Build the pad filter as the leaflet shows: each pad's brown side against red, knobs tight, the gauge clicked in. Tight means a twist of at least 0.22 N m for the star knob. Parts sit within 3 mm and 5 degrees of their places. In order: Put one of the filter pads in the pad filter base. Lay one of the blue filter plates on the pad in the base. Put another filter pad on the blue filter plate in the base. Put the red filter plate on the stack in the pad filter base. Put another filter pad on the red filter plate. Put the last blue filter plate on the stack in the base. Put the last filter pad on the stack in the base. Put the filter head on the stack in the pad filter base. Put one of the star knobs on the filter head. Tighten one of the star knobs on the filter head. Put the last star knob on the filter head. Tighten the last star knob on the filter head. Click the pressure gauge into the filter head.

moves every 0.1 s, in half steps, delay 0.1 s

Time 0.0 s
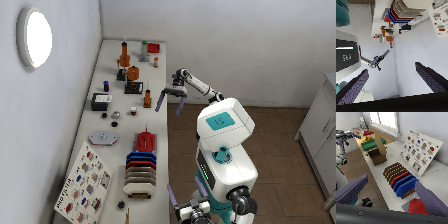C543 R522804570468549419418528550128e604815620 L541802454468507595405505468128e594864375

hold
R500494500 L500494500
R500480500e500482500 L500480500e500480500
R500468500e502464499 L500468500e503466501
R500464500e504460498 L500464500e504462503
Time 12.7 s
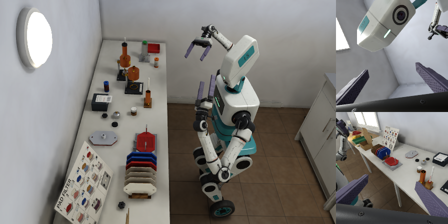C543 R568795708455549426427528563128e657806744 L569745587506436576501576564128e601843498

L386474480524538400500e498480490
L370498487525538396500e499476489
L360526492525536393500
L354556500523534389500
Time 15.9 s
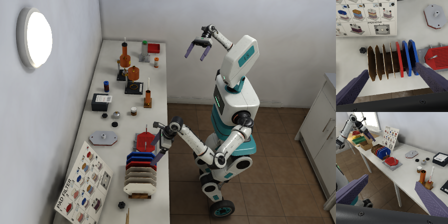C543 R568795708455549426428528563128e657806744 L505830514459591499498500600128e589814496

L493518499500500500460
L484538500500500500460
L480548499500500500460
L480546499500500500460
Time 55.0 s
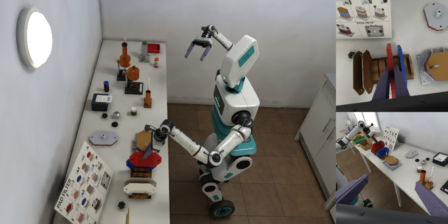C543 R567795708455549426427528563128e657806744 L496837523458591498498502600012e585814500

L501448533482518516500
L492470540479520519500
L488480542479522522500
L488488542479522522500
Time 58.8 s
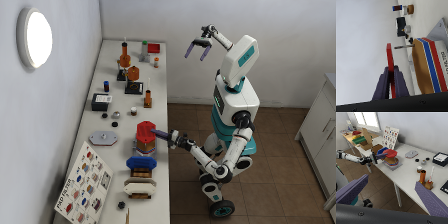C543 R567795708455549426428528563128e657806744 L501856583408500539500600500012e603840495

hold
L500508503500500503500
L500518506
L502526504500500500500
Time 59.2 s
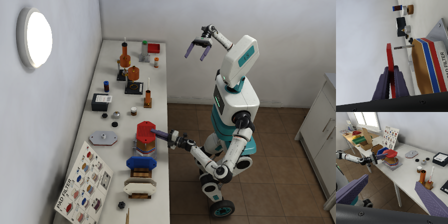C543 R567795708455549426428528563128e657806744 L501858583408499539500600500012e603842496

L502530501501500496500
L500538500501500490500
L500546500499500486500
L500546500499500486500
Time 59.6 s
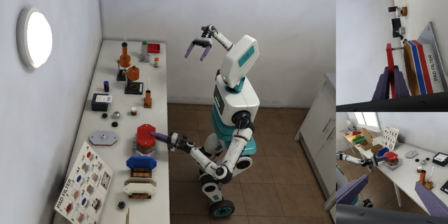C543 R567795708455549426428528563128e657806744 L501866583408506539507600500012e604843496

L500538500500500487500
L500522500
L500506500
hold
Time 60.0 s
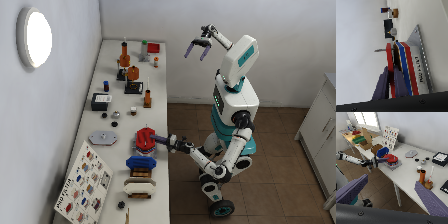C543 R567795708455549426428528563128e657806744 L501872583409511539513599500012e603844497

hold
L500498500500500500510
L500498500500500500506
hold
hold
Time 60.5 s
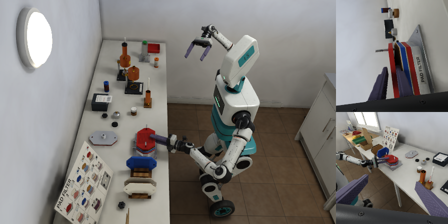C543 R568795708455549426427528563128e657806744 L501871583409511539512599500022e603844497

L504504498
L521500491
L540496484
L551492477501498498500e535482474
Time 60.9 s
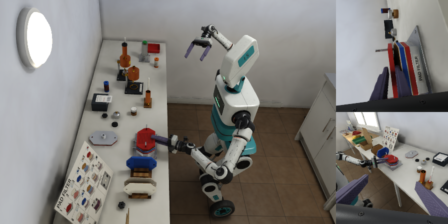C543 R567795708455549426428528563128e657806744 L505871581409512539513599500018e606843495

L546488473504496498500e533478473
L522482471509490492500
L496478471516484484500
L480472470520480483500
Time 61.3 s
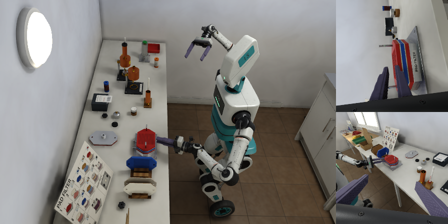C543 R568795708455549426428528563128e657806744 L510866574406516531520597511018e611838490

L479472469521478481500
L480470468520476480500
L481472466520476480503
L481476466521478481500
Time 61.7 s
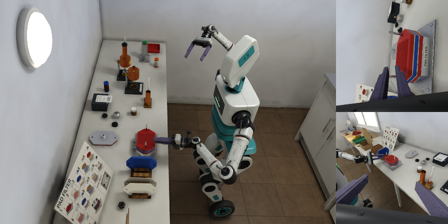C543 R568795708455549426428528563128e657806744 L505860567405526518531590530019e607834490

L481478460520478480500
L482480456520476480500
L485482453521476481500
L483484452521476481500
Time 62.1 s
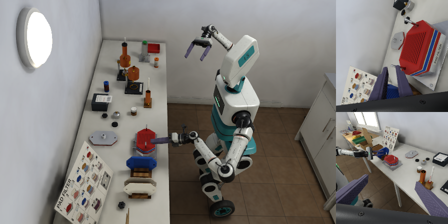C543 R568795708455549426428528563128e657806744 L502856559407537508536580547021e605830490

L483484449520476480500
L486486449521478478500
L488488448520478480500
L490490447521476481500e495476496
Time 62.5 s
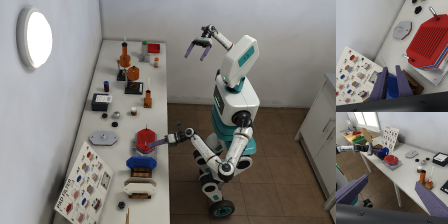C543 R568795708455549426428528563128e657806744 L499853547414550499538566565021e603825489

L489492444521476481500e494472498
L491494443520478480500e498478496
L492496441520478480500
L493498440520476480500
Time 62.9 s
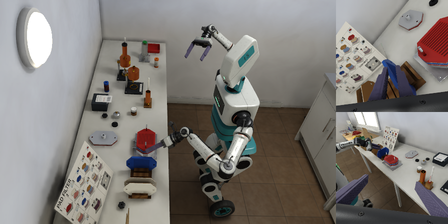C543 R568795708455549426428528563128e657806744 L497852533424565493533547582021e603820488

L495496441521476481500
L495498441521478481500
L495500438520478480500
L497502438520476480500
